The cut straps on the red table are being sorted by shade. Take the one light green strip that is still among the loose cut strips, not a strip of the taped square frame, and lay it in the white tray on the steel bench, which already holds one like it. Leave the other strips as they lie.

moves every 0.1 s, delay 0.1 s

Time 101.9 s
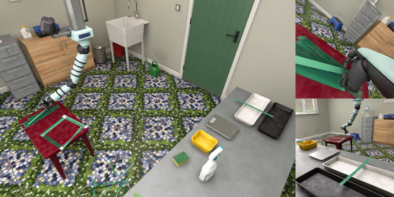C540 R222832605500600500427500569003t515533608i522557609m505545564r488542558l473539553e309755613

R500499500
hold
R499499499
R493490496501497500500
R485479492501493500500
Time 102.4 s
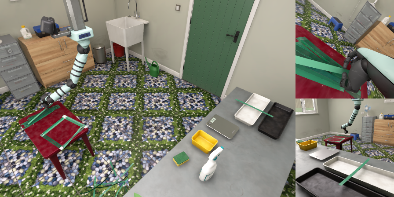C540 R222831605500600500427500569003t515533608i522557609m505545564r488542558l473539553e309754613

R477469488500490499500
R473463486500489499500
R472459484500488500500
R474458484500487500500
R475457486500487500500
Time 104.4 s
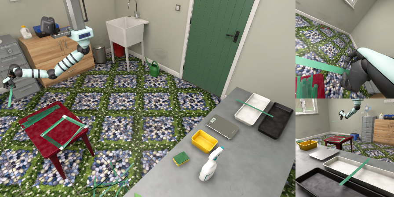C540 R181745581498600500401498488003t515533608i522557609m505545564r488542558l473539553e276720604

hold
hold
hold
B499504505
B497511514
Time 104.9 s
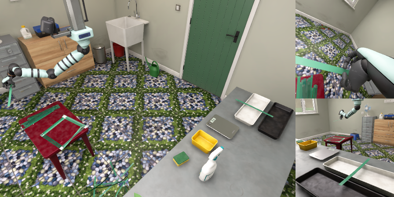C540 R180744581498600500401498487003t515533608i522557609m505545564r488542558l473539553e276719604

B494519524
B491527534
B489534543
B487540550
B485546557
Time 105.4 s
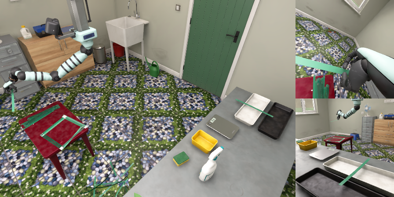C540 R199744558498600500403498477003t515533608i522557609m505545564r488542558l473539553e291719591

B482551564
B481554569
B479557574
B478559576
B478561578
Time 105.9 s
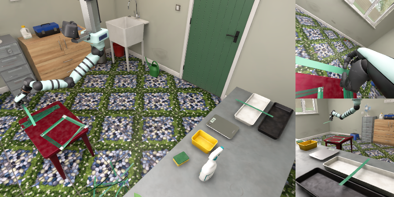C540 R253744511498600500412498453003t515533608i522557609m505545564r488542558l473539553e334719566

B478561578
B478560577
B479558575
B480556572
B482553567
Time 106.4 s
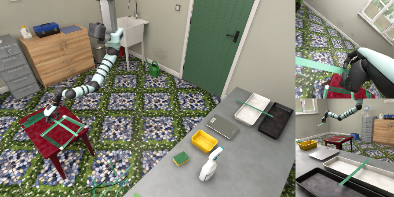C540 R330744476498600500430499429003t515533608i522557609m505545564r488542558l473539553e391719552

B484548561
B485542554
B487537546
B490530538
B493523530
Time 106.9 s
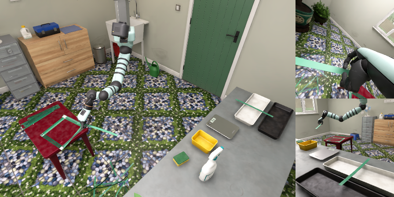C540 R393744466498600499447499415003t515533608i522557609m505545564r488542558l473539553e435719554

B496515520
B498508509
B501504505
B505506510
B511512519
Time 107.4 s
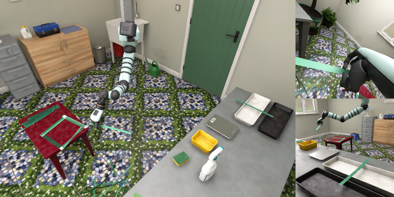C540 R412744465498600499453498412003t515533608i522557609m505545564r488542558l473539553e448719556

B516520530
B520527539
R502500500 B524533548
B528537555
B531542562
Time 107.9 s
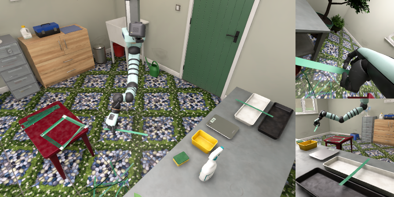C540 R447744454499600499465498406003t515533608i522557609m505545564r488542558l473539553e472719548

B533546568
B534549572
B536552575
B537553577
B538553578
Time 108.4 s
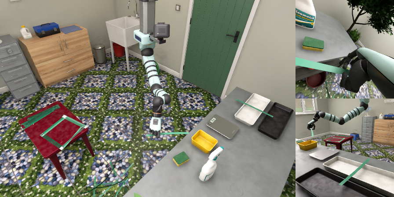C540 R526744445499600499491498400002t515533608i522557609m505545564r488542558l473539553e525719543

B538553578
B537552576
B535550573
B533547569
B531543563
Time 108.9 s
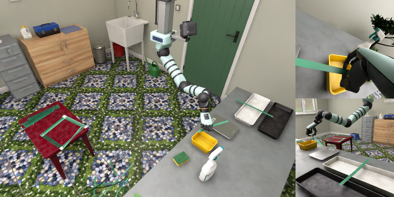C540 R613744460499600498520498402002t515533608i522557609m505545564r488542558l473539553e583719553

B528539557
Rt501505498i500496498l500501499 B525534550
Rt501503499 B521528542
Rt500502500 B517521533
R498500499500500500500t500500502i500500502m500499510r500498508l501498508 B494492488
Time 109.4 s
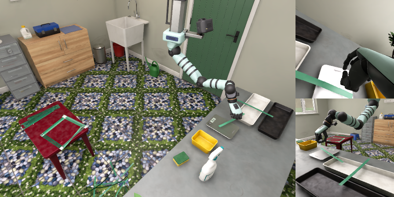C540 R670744487500600498540498409000t516537606i521553607m505545564r488542558l472540552e621719571

Rt500502502i500498502
Rt500503501
Rt500504500i500497500r500500502
Rt499500500i500499500
Rt500503498i500497498m500500499r500500499l500500499
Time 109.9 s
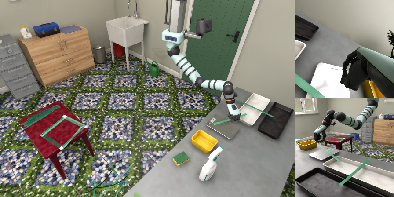C540 R665744484500600499539499408000t516540608i521551610m505544574r489540566l473538560e617719569

Rt501504498i500495497m500500497r500500497l500500497
Rt501504498
Rm500500497r500500497l500500497
Rm500500497r500500497l500500498
Rm500500497r500500497l500500498
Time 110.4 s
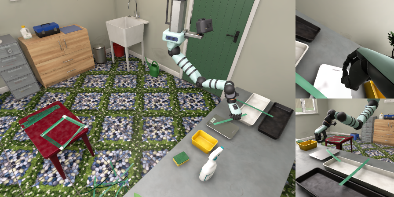C540 R665744484500600498539498408000t515540608i521550609m505544571r489540563l473538556e618719569

Ri500498498m500500497r500500497l500500498
Rm500500497r500501498l500501498
Rt501503498m500500497
Rm500501498r500501499l500501499
R500502503t500501499i500499499
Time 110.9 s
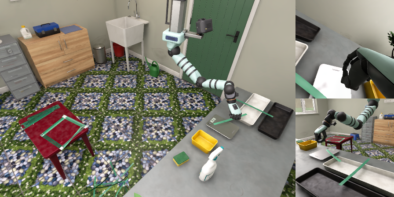C540 R665744483500600498539498408000t515541608i521550608m505544566r488541558l473539553e618719569

R500508509501502499500t500496500i501505500m500500503r500500502l500500502
R499516515502505498500t499489502i501513501m500500506r500499506l500499505
R499522521502506497500t500486501i502515501m500500506r500500507
R499523523502506496500m500500506r500500505l500499504
R498521521502506497500t500495500m500499504
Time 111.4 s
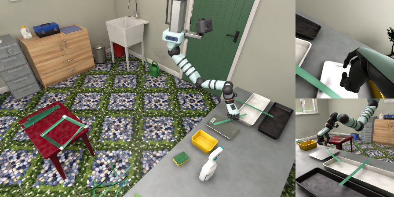C540 R665750490503600500533499406007t515531609i522562609m505544570r489540563l473538557e617725573

R499517517502505498500t500499500
R500512512501503498500
R499508508501502499500i500499500
R499504504t500501500
hold
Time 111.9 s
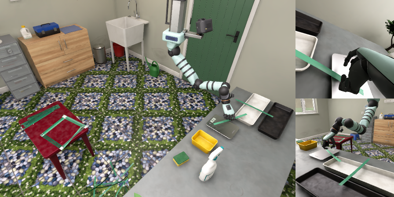C540 R664759498508600502525500403014t515526608i523567609m505543574r489540566l473537559e616732580

hold
hold
R497504498500504500500
R493509497500508501500
R491511498500509501500
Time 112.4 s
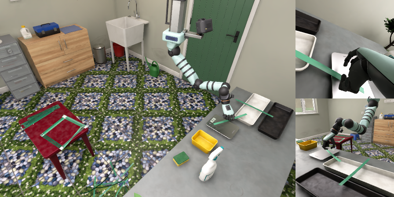C540 R663760498507600502521501402012t515527608i523566609m505543574r489540566l473537559e616732580

R492510498500509500500
R492512498500509501500
R493512498499508501500
R496512499499505500500
R498511500500502500500
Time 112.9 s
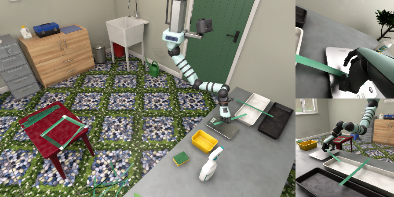C540 R659766497507600501505500400012t515527608i523566609m505543574r489540566l473537559e616734581

R499509500
R501505499
R500503500
R500501500
hold
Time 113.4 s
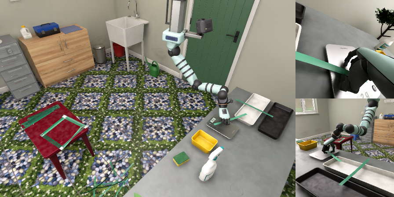C540 R659770497507600501504500400012t515527608i523566609m505543574r489540566l473537559e614736582

hold
Rt501502500i500497500
Rt500504500i499496500
Ri499495500
Rt500503500i500495500
Rt500502500i499495500
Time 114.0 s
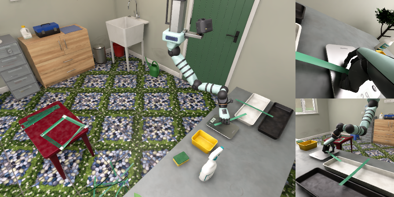C540 R659770497507600501504500400007t515531608i522561609m505543574r489540566l473537559e614736582

Rt500502500i499495500
Rt500503500i499495500
Rt500500499i500499499
Rt501503498i500497498m500500498r500500498l500500498
Ri500497497m500500497r500500497
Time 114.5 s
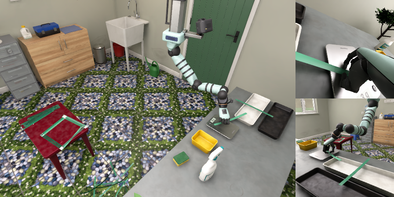C540 R659770497507600501504500400003t515532609i522557610m505543574r489540566l473537559e614736582

Rt501505498i500496498m500500497r500500497l500500497
Rm500500497r500500497
Rm500500497r500500497l500500498
Rm500500497l500500498
Rm500500497r500501497l500500498
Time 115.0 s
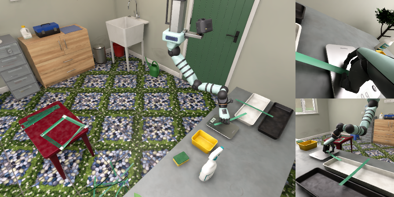C540 R659770497507600501504500400003t515532608i522557609m505543569r489541560l473537555e614736582

hold
Rm500500497r500501498l500501499
hold
hold
Rm500501499l500501499
hold
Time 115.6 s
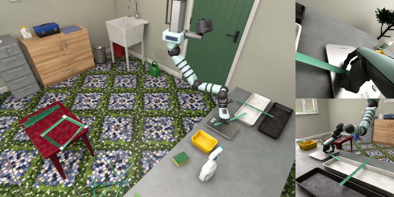C540 R659770497507600501504500400004t515532608i522557609m505544564r488542558l473539553e614736582

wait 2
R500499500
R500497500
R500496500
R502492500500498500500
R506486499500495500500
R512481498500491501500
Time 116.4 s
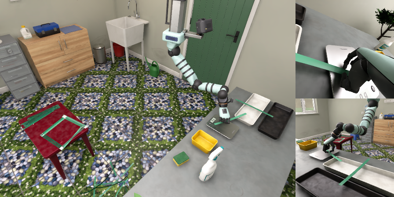C540 R659768497507600501505500400004t515532608i522557610m505544564r488542558l472539552e615735582

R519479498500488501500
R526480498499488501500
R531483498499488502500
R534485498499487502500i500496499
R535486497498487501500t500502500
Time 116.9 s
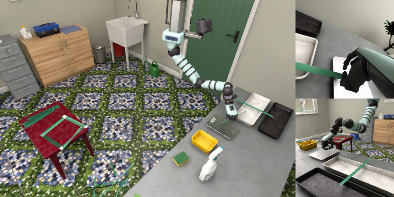C540 R671758496504600501526500403000t516536607i521553608m505544564r488542558l472539552e620727579

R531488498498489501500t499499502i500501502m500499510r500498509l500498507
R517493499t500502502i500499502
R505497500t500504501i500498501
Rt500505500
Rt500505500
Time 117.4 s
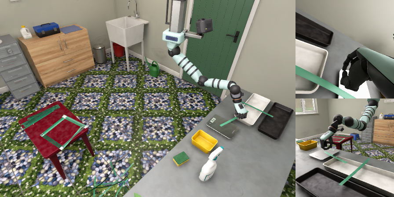C540 R683752495502600499540499408000t516538608i521551610m505543573r489540566l473537559e623722577

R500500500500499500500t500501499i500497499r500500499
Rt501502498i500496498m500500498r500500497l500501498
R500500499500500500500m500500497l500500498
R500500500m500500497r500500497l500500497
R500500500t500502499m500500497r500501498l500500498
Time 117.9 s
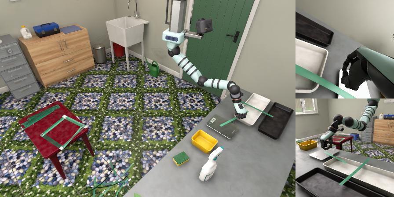C540 R683753495502600500541499409000t516540608i521550610m505543572r489540564l473538558e623722577

Rr500501498l500501498
Rm500500498
R496503500500502500500t501500500i500500499m500500499
R491507501501504499500t501494500i501508500m500500503r500500502l500500502
R487511502501506498500t500489500i501514500m500500505r500499504l500499504
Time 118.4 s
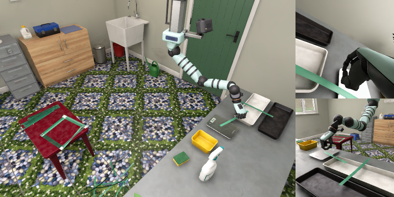C540 R682754495502600500539499408000t516539608i521551609m505544569r489541561l473538555e623722577

R483513502501508498500t499489501i501514501m500500505r500499504
R481515502502509498500i501508500
R481515501502509498500t500497500r500500501l500500501
R483517501501508498500i500501500
R486519502501507499500
